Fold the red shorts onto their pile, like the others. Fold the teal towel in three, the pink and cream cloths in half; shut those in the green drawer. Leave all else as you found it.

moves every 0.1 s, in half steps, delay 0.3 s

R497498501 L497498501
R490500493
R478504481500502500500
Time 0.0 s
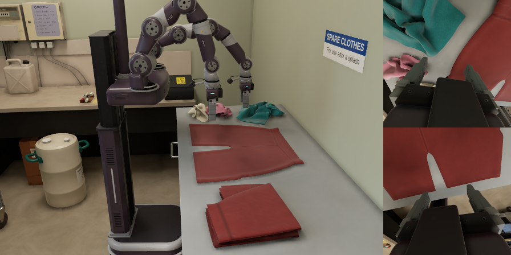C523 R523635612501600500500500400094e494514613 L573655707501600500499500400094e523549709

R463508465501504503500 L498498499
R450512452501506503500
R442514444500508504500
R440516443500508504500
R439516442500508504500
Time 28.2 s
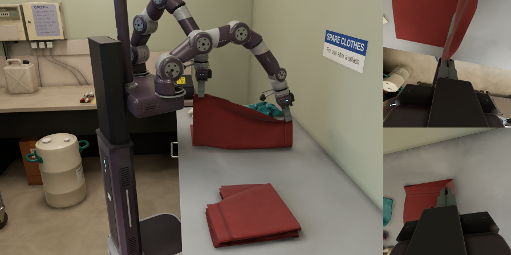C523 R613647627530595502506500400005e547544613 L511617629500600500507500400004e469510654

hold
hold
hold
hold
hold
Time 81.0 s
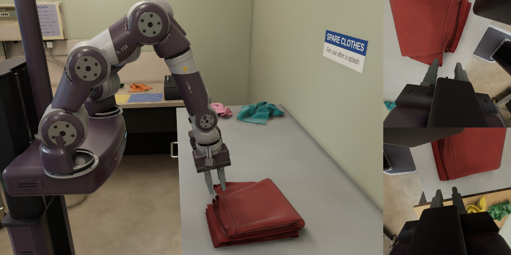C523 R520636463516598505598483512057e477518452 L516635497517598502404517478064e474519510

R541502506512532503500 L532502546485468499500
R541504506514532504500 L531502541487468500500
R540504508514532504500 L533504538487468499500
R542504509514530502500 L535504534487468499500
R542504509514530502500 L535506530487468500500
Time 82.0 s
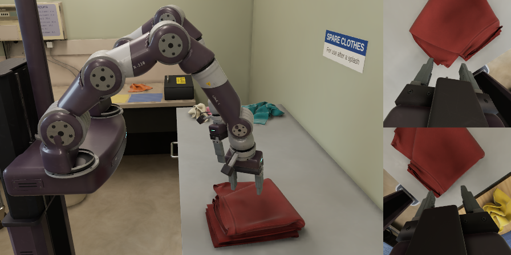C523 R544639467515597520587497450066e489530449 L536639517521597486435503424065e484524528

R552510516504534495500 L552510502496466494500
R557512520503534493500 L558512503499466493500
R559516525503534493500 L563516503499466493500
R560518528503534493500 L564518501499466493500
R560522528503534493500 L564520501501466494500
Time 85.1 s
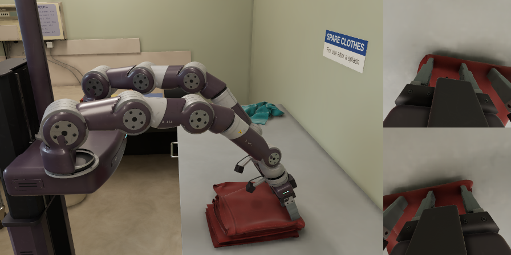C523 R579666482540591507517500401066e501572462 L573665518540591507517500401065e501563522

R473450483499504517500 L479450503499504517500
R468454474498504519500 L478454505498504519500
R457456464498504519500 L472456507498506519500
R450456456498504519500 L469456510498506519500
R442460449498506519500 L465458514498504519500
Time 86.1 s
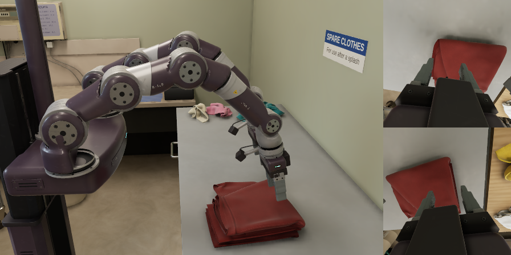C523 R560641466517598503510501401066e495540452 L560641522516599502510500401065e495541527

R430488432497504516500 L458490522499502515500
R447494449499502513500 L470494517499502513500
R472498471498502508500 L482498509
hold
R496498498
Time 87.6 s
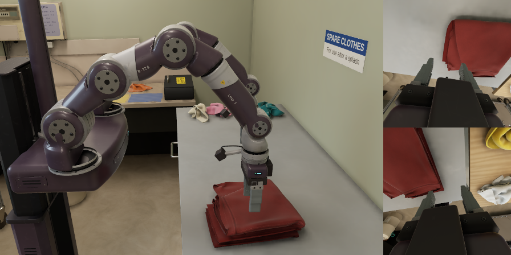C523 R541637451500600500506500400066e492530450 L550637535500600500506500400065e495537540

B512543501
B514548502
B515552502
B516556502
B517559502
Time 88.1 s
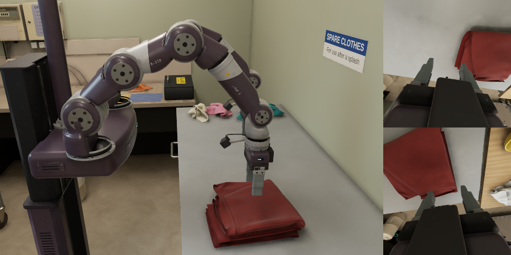C523 R548637475500600500506500400066e498530472 L556637559500600500507500400065e501537562

B518562502
B518564502
B519567502
B520569502
B520571502
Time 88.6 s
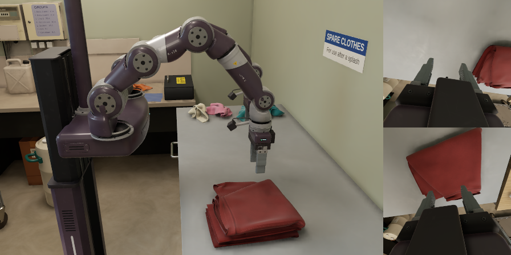C523 R556637508500600500507500400066e506530506 L564637593500600500507500400065e508537595

B520571502
B520571502
B521572502
B521572502
B520571503
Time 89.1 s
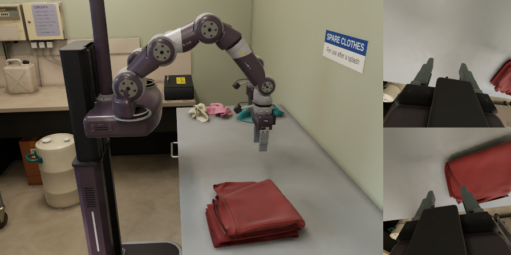C523 R565637544500600500508500400066e516530545 L572637629500600500508500400065e517537634

B520570503
B520569502
B519567502
B518565502
B518562502
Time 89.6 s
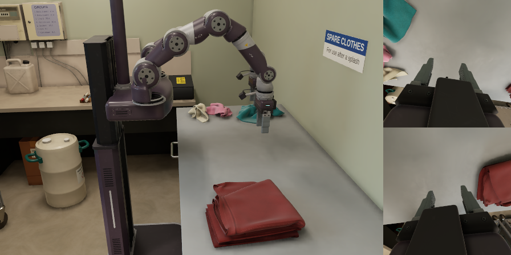C523 R574637584500600500509500400066e525530584 L580637669500600500509500400065e526537673

B517559502
B516555502
B514551501
B513547501
B512543501
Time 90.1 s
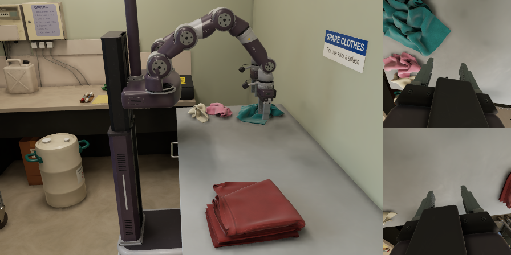C523 R582637620500600500509500400066e533530618 L588637704500600500510500400065e533537707

B511539501
B510534501
B509529501
B507524501
B505518501
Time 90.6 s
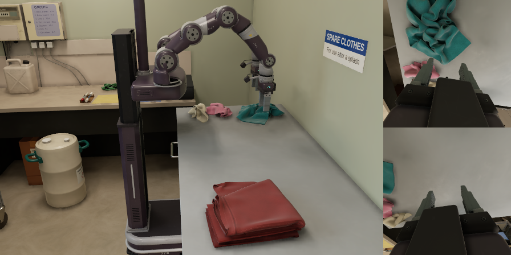C523 R588637646500600499510499400066e538530641 L593637731500600500510500401065e538537730

B503512501
L497496496 B502507500
hold
hold
hold
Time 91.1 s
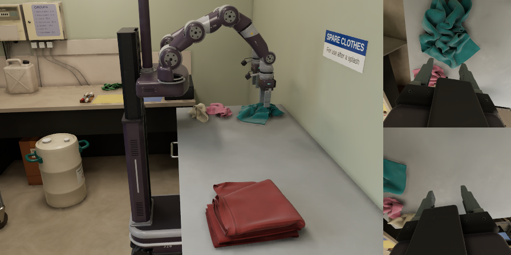C523 R590637655500600499510499401066e540530650 L595637740500600500511500401065e539537740

hold
hold
R500500509500492500474 L494498504500504500474
R503502517500482500500 L489498508500510500500
R505506527500474500500 L485498513500516500500
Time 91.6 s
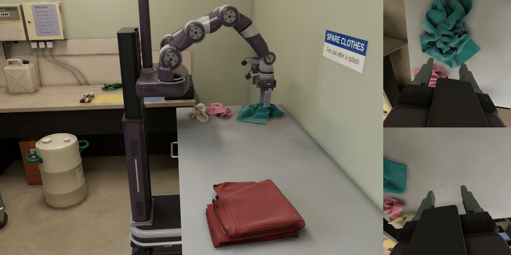C523 R590637655500600500510500401066e540530650 L595637740500600500510500401065e539537740

R504508533500466500500 L482498516500522500500
R507510537501462498500 L480498515500524500500
R507510537501462498500 L480498515500524500500
R505510536500462500500 L480498515500524500500
R506510534500462500500 L480498515500522500500
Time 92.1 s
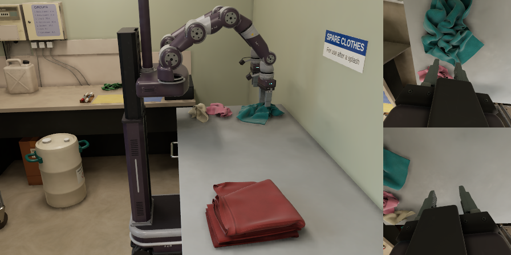C523 R592639662500600499535500406040e542533655 L591637743500600500494500400039e538534741

R507512532501464498500 L482498516500522500500
R507512532503464499500 L482498516500524500500
R505512531502462501500 L481498513500524500500
R505512531500462500500 L481498511500522500500
R505514531501462498500 L481498511500522500500
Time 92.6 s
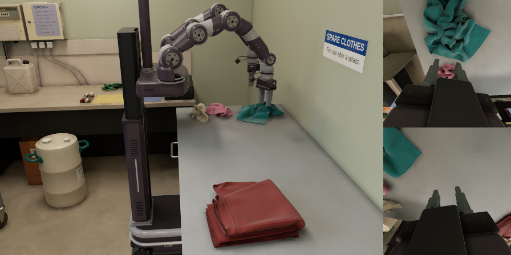C523 R594642671500600499563499422040e544538660 L587637747500600500475500403039e536531744

R506514529501464498500 L483498512500524500500
R504514529500464500500 L483498512499524502500
R505514527500462500500 L483498512500522500500
R503514526501462498500 L481498511500522500500
R503514526503462499500 L482498509500524500500
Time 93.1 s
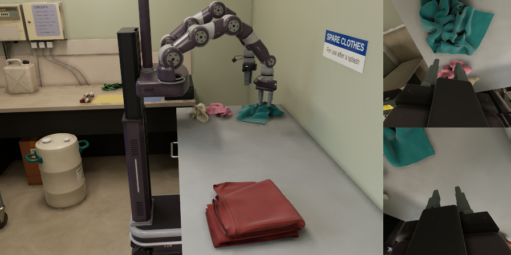C523 R596646679500600500586500449040e545544665 L583637750500600500454500411039e534529746

R504514524502464501500 L483498508500524500500
R502516523500464500500 L483498508500524500500
R502516523501462498500 L485498508500522500500
R501516521501462498500 L485498508502522501500
R501516521502464496500 L485498508502524501500
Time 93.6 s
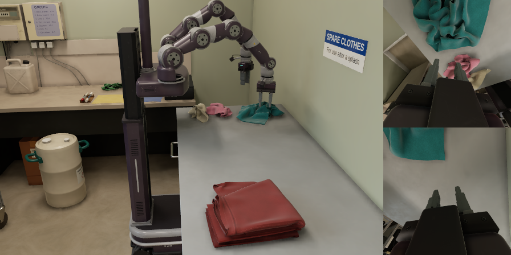C523 R597651686499600500598500482040e546550669 L579637753500600499436500423039e532527748

R503518521504464497500 L486500507500524500500
R503518521504462497500 L484500506500524500500
R502518519503462495500 L484500506500524500500
R502518519503462495500 L486500507500524500500
R502520519502464496500 L486502507500522500500
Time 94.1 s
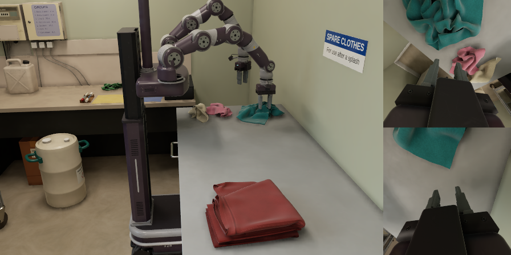C523 R598656692501600501599499517040e547555672 L575637756500600500420500440039e531526749

R502520519504464497500 L485504504500522500500
R500522518504462497500 L487504505500524500500
R501522516503462495500 L487502505500524500500
R501522516503464495500 L487502505500524500500
R501520516504464497500 L485504504500524500500
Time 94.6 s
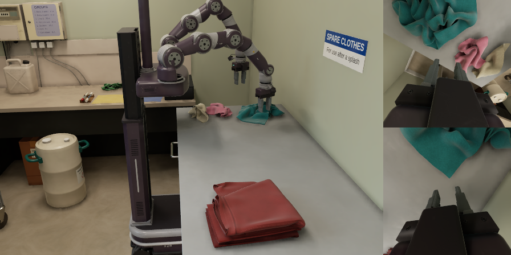C523 R599662698503600504586495550040e547561675 L572638757500600500409500458039e530525750

R499522515504462497500 L485504504500524500500
R500524513503462495500 L488504503500522500500
R500524513502464496500 L490504502500522500500
R499518511502472496500 L490502502500520500500
R499512506504480497500 L491500500500514500500
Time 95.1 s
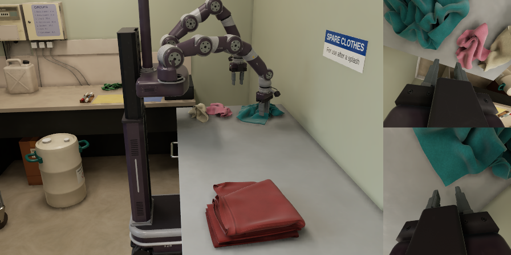C523 R600669703505600508560491579040e548568676 L568640759500600500402500482039e530525752

R497506501503488499500
hold
hold
hold
hold
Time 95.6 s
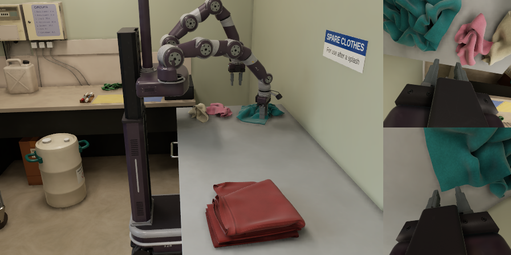C523 R600672705504599510546489588040e548572677 L567640760500600500400500493039e529525752

hold
R499496497
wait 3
R496504500
R493512501500502500500
R491522500
R491528500500502500500
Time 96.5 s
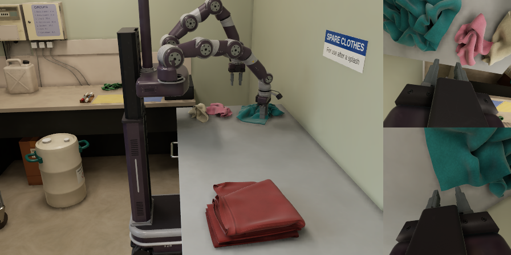C523 R600673705505599510546489588040e548572677 L567640760500600500400500492039e530525752

R493530501
R497528501
R498524499501502498500
R497518496
hold
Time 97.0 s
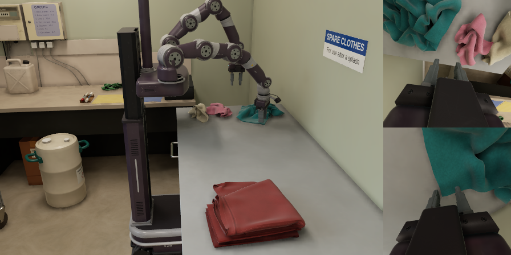C523 R599680705504599509547490587040e547579677 L567640760500600500400500492039e530525752

hold
hold
R500502500500500500496
R501502503
R503502508500500500496
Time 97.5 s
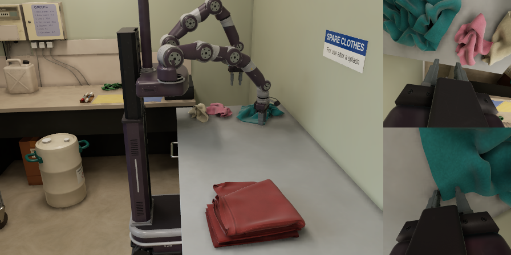C523 R599682705505599509548489587040e547580677 L567640760500600500400500492039e530525752

R505502509 L498500499
R503502508503500499496
R502502505
R501502503500500500496
hold
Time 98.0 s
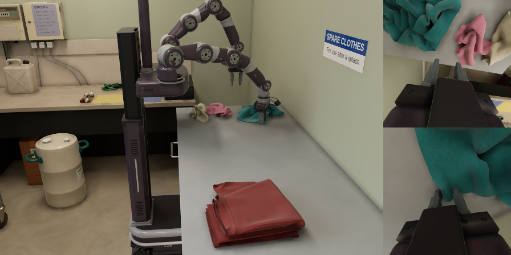C523 R600682707505599509548490587029e547583678 L567641759500600500400500492039e530525752

R497502501500498500496
hold
R496500498502500501496
hold
R497502496500500500496
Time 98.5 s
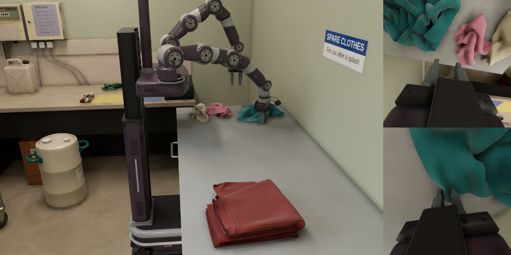C523 R600682707505599509548490587022e547584678 L567641760500600500400500492039e530525752

hold
R495502496500500500496
R495502496500500500493
R495502496500500500495
hold
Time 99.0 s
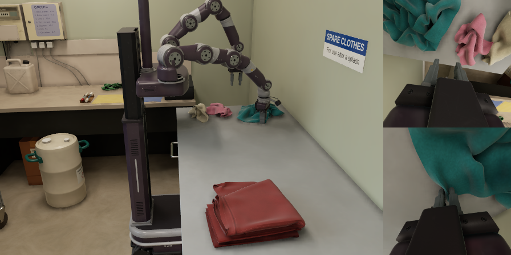C523 R601682708505599510548489587010e547584678 L567641760500600500400500492039e530525752

hold
R493488492494504504500
R489472486490508506490
R487458481488512507500
R481452474488516507500
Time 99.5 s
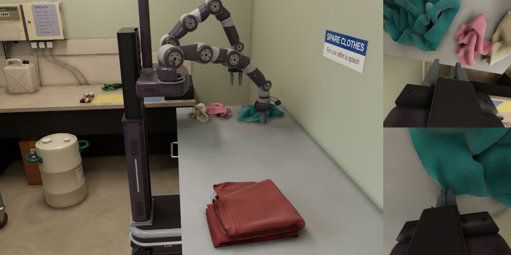C523 R600682707505600508549490587005e547582678 L567641760500600500400500492039e530525752

R475460468490522506500
R471470462496528505500
R466476455499532502500
R464478450500532500500
R462482445499532502500
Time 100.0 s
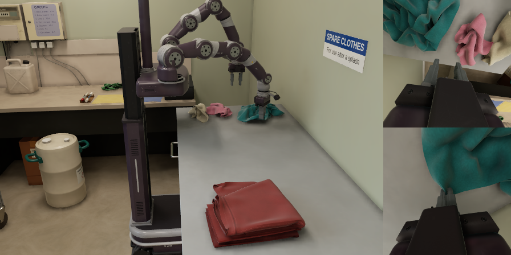C523 R596673701500600500561500579005e547569678 L567641760500600500400500492039e530525752

R459484441499532502500
R456486439500532500500
R456486438499532502500
R456490438499532502500
R458492438499530502500
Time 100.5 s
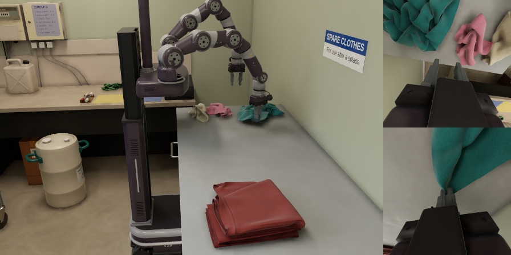C523 R587668687501600501581499558005e546554671 L567641760500600500400500492039e530525752

R459494441500528500500
R460496444498526499500
R461498446497524501500
R463498447499522502500
R463500447500520500500
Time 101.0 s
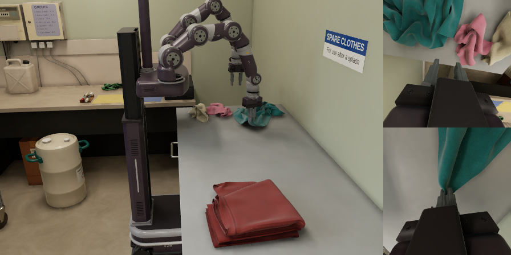C523 R576667671500600501594499534005e544546662 L567641760500600500400500492039e530525752

R461500446500520500500
R463498447500520500500
R463500447499520502500
R462502445499520502500e504494462 Le502504501
R462500445498520499500
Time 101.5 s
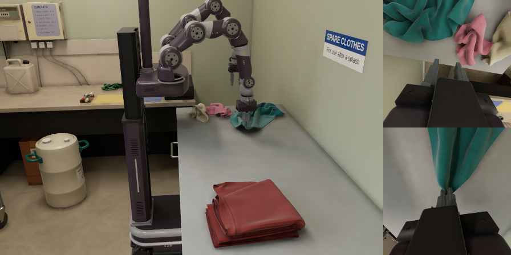C523 R566667656501600501599499513005e543543652 L567641760500600500400500492039e530525752

R461502446498520499500
R462502449499518502500
R471502458500516500500
R479502470500512500500
R487500485
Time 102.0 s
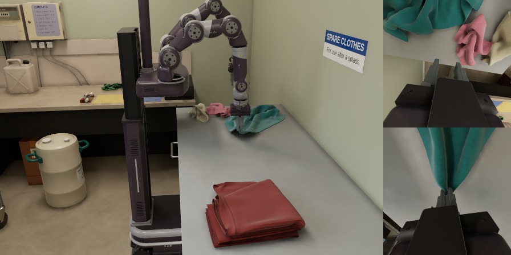C523 R556668641500600500600500495005e543541641 L567641759500600500400500492039e530525752

R494498495
R498498499
hold
R498498499500502500500
R498498499
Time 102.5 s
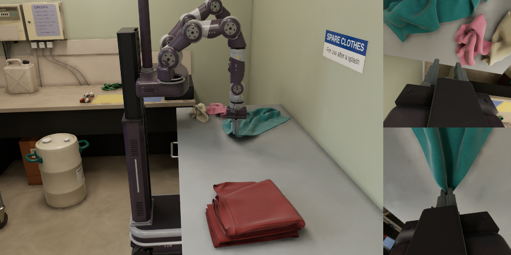C523 R553668637500600500600500490005e542541637 L567641759500600500400500492039e530525752

hold
hold
L493500481500502500496
L487502461500504500500
L481508438500506500500
L475514422500508500500
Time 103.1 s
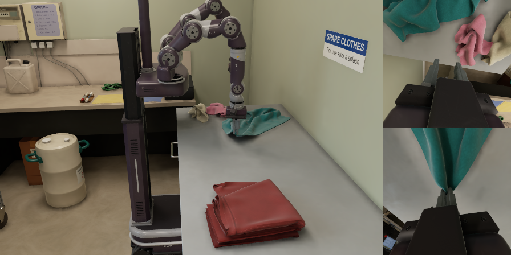C523 R553668637500600500599500490005e542541637 L567641759500600500400500493039e530525751

L472520418500510500500
L471524420500510500500
L471528425498508499500
L471530429498508499500
L472534432498508495500
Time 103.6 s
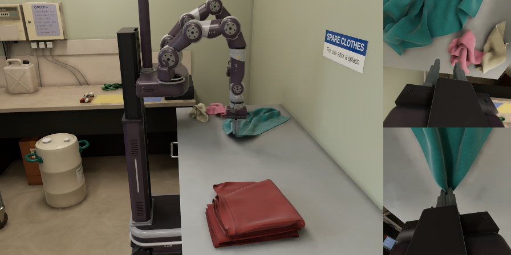C523 R553668637500600500599500490005e542541637 L562645741500600500400500499035e531525739

L473536434497508492500
L476538447498508490500
L480536458499506488500
L484536459499504488500
L483538461498504490500
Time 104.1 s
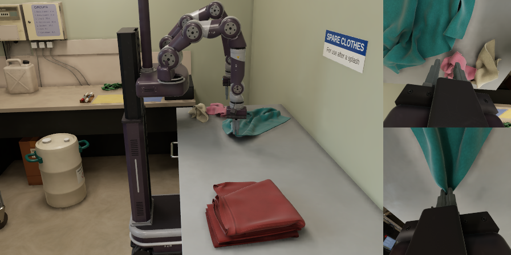C523 R553668637500600500599500490005e542541638 L555654722504600500400504507035e532531725

L480540466501504489500
L480540468503504488500
L481540471505504489500
L486536474500504491500
L490522484498504495500e376554539
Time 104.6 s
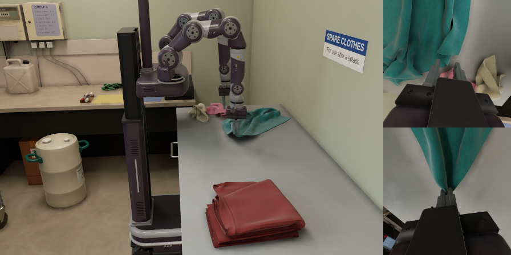C523 R553668637500600500599500490005e542541637 L551665712512599497401513511035e532540716

Le375540550
Le378534553
Le379536551
Le377536550
Le377536550
